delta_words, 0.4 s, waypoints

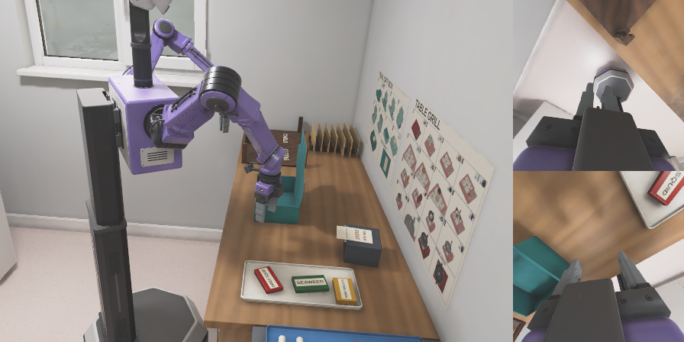R 74 718 1180, -1 100 2, -51 1 -86, 69. L -110 666 1812, -1 100 -1, 48 0 -88, 20. Base. Camera 835, 3 43 90, 100 -6 0

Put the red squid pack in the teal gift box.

R right 11 down 22 near 163 tipnear 1 cw 30 close 3 L down 1 away 1 B500500500
